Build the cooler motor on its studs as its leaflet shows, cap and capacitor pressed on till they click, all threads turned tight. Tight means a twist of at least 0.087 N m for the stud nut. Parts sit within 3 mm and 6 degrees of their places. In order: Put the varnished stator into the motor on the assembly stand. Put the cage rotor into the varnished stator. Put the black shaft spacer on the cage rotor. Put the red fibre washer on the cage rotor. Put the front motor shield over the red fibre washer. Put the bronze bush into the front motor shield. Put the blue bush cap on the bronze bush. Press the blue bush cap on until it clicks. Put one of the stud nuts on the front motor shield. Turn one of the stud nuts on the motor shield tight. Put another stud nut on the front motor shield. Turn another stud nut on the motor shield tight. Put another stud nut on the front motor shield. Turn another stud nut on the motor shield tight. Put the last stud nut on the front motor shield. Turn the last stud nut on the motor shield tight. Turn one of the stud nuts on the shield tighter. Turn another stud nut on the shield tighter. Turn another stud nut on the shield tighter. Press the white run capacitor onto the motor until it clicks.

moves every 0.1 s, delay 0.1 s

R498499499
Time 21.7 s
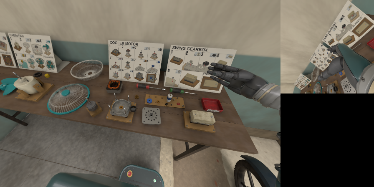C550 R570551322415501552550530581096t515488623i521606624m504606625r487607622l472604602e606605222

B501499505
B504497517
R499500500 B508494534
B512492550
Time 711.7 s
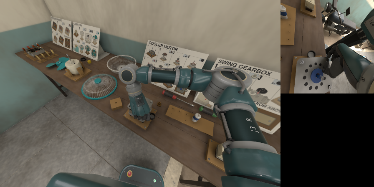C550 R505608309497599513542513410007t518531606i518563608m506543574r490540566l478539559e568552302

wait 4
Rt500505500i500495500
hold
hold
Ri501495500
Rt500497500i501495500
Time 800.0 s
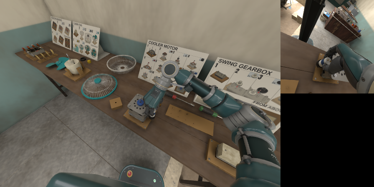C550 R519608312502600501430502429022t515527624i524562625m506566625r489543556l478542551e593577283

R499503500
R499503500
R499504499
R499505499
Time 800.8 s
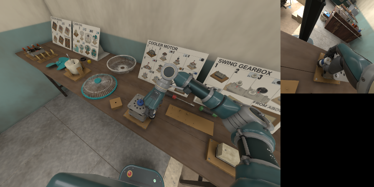C550 R519612312502600501430502429022t515527624i524562625m506565625r489543556l478542551e593579283

Rt501520494i498491497
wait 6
R499502499t503529489i498487496m500485494
R499503499t503531488i498486495m499484493
R499503499t503532487i498485495
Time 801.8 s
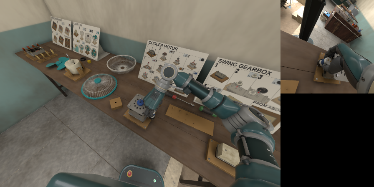C550 R519612312502600501430502429021t515527624i523562625m506565625r489543556l478542551e593579282

R499504499m499483493
hold
Rt503531488
hold
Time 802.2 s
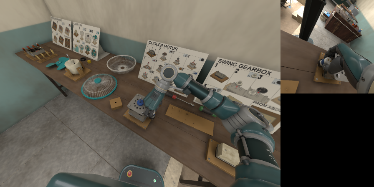C550 R519613312502600501430502429020t515528624i523562625m506565625r489543556l478542551e593580282

hold
R499504500
R499506500e501500499
R499508499e501500499
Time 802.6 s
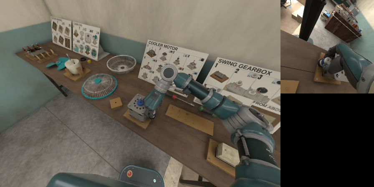C550 R519613313502600501430502429020t515528624i524562625m506565625r489543556l478542551e593580282

R499509499
R499509500
R499507500
R499507499
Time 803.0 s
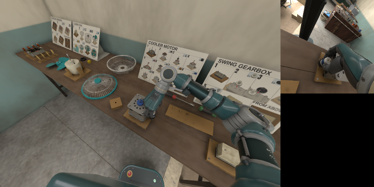C550 R519614313502600501430502429020t515528624i524562625m506565625r489543556l478542551e593579283

hold
hold
hold
R499508499
R499509499
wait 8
R499507500
R499505500
R498503499
R498502499500500499500
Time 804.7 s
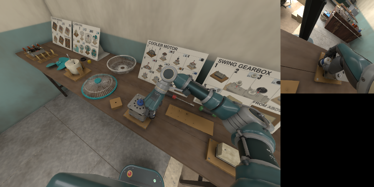C550 R519614313501600501430502429020t515528624i524562625m506565625r489543556l478542551e593580282

hold
R499502499
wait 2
Rt502517495i499492497m500492497
Rt500501500i500499500m500499500
Rt500499500i500501500m500501500
Rt500499500i500502500m500501500
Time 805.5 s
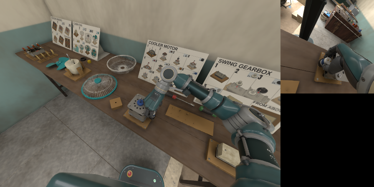C550 R519614312502600501430502429023t515526624i524562625m506566625r489543556l478542551e593579282

Rt500499500i500502500m500502500
Rt500498500i500503500m500503500
Rt500492500i500510500m500509500r500498504l501498502
Rt500491500i500511500m500510500l501497503
Rt500494500m500507500r501498509l501498505
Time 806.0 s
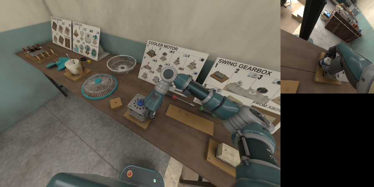C550 R519614312502600501430502429031t515523624i524567625m506571625r490542556l478541551e593579282

R498502499r500499509
Rm500499500l500500503
Rr500500507
Rr500501506l500500502
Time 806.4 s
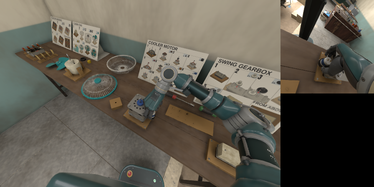C550 R519614313501600501430502429044t515517624i524576625m506577625r490539565l479539556e593579282

Rr500502505
Rr500501504l501500502
hold
Rr500501502l500500501
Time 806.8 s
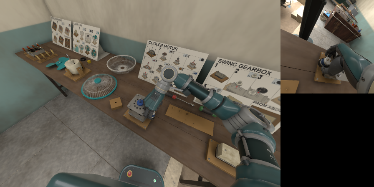C550 R519614313501600501430501429044t515517624i524576625m506576625r490540571l479539559e593579282

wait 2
Rr499501500
Rm500499501
Rr500501499
Rr500501498
Rr500501497
Rr500501497
Rr500500497
R499501499m500501499
R500498499r500499498
R500494499r500499498
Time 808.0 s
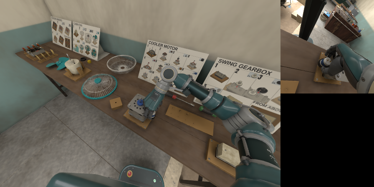C550 R519614312501600501430501429044t515517624i524576625m506576626r490542567l478539560e593579282

R499492499r500499498
R498493499r500499500
hold
Rr500500501
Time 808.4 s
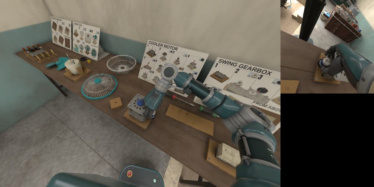C550 R519611312502600501430502429044t515517624i524576625m506576625r490541565l478539560e593578282

hold
hold
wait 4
Rt500505500i500496500m500495500
hold
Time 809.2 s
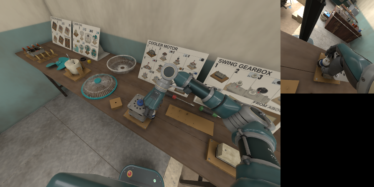C550 R519611312502600501430502429044t515517624i524576625m506576625r490540566l478539560e593578282

Ri500496500
Rt500504500i500496500m500496500
Ri500496500m500496500
Rt500504500i500496500m500496500
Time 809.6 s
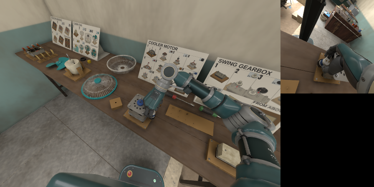C550 R519611312502600501430502429032t515523624i524570625m506570625r490540566l478539560e593578282

Rt500504500i500496500m500496500
Rt500504500i500496500m500496500
Rt500501500i500496500m500500501
Rt500499500i500496500m500501500
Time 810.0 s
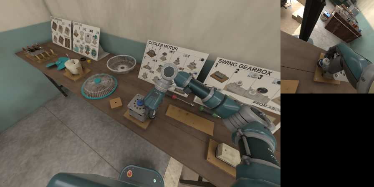C550 R519611312502600501430502429025t515526624i524565625m506567625r490540566l478539560e593578282

Ri500496500
Rt500501500i499500500m500498499
Rt501511498i499496499m500494498r500500499l501500499
Rt501517496i499493498m500491497r500500497l501500497
Rt501519495i499491497m499490497
Rt502521493i498490496m499489496r500500497l501500497
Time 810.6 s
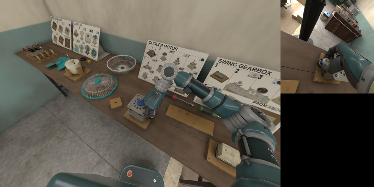C550 R519611312502600501430502429022t515527624i524562625m507566625r490540565l479539559e593578282

R499500499t502523492i498490496m499488495r500500497l501500497
Rt502524492i498489496m500487495
Rt502525492i498488496r500500497l500500498
Rt502525491l500500498
Rt502526491m499486495r500501497l500501498
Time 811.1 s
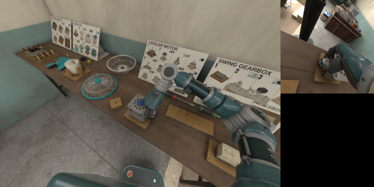C550 R519611312502600501430502429021t515528624i524562625m506566625r490540560l479539554e593578282

Ri498487496l500501498
Rt502527490
R499500500t502528490m500485494r499501499l500501499
Rt502529489i498487495
Ri498486495r500501499l500501499
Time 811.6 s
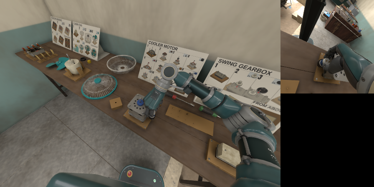C550 R519611312502600501430502429020t515528624i524561625m506565625r490542557l478541552e593578283

Rt502531487i498485494m499484493r500501499l500501499
Rm499483493
Rt502532487i497485494r500501499
hold
R499501499
R499502500
R499503500
R499504500
R499505500
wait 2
R499506500
R499507500
R499508500
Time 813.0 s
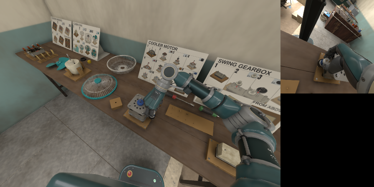C550 R519612313502600501430502429020t515529624i524561625m505565625r490543556l478542551e593579283

R499509500
Rt504532487
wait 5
R499510500t505541480i497480492m500479490
Rt505543478i496479491m500478490
R499511499
R499512499
hold
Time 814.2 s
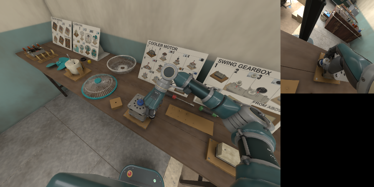C550 R519612313502600501430502429019t516529624i523561625m507565625r490543556l478542551e593579283

hold
R499510500
R499507500
R499505500
R499503500
hold
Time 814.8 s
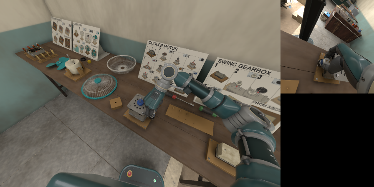C550 R519611313502600501430502429019t516529624i522561625m507565625r490543556l478542551e593579283

hold
Rt502524492i499489496m499488496
Rt500501500i500499500m500499500
Rt500499500i500501500m500501500
Rt500499500i499501500m501501500
Rt500499500i499502500m500502500
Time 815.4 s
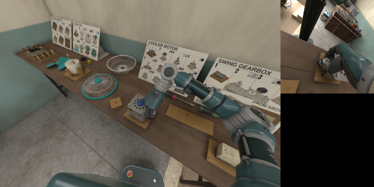C550 R519612313502600501430502429024t516527624i523563625m507567625r490543556l478542551e593579283

R499501499t500498500i499502500m500502500
Rt500491500i500509500m500508500r500499504l500499503
Rt499490500i501513500m500511500
Rt499493500m499507500r500498507l501498506
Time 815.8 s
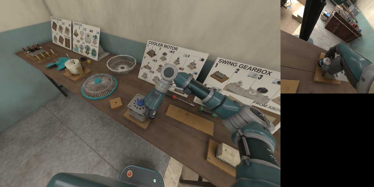C550 R519612312502600501430502429035t516521624i522570625m507573625r490542558l478541552e593579282

Ri501504500m499501500r500499504l500499503
hold
Rr500500502l500500502
hold
Rr500500502
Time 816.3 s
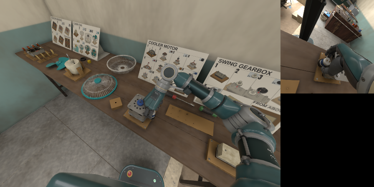C550 R519612312502600501430502429045t515517624i523577625m506576625r490541563l478540557e593579282

Rt500501500r500500502l501500502
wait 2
R499491499
R499481499
R499468499
